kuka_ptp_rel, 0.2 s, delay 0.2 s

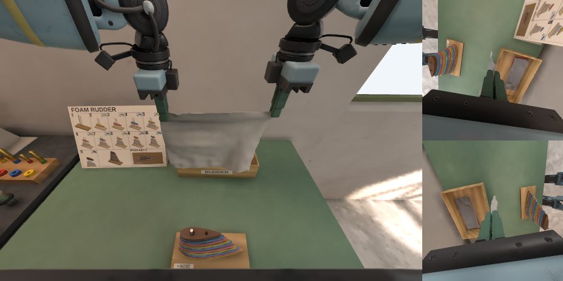R joints 150 31 -113 93 125 -89 143, 474 -164 395, -1 0 -100, -100 -2 1, 2. L joints 150 24 -114 92 -56 87 -30, 475 122 382, 1 5 -100, 100 2 1, 2. Torso joints 464. Base. Head 0 43. Camera 160 0 587, 73 0 -68, 0 -100 0

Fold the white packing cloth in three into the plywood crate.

R: PTP_REL {A1 -0.02, A2 -0.10, A3 0.05, A4 -0.17, A5 0.03, A6 -0.06, A7 -0.04}
R: GRIP(3.0)
L: PTP_REL {A1 -0.67, A2 1.55, A3 0.81, A4 0.53, A5 0.46, A6 -1.53, A7 -0.63}
L: GRIP(5.1)
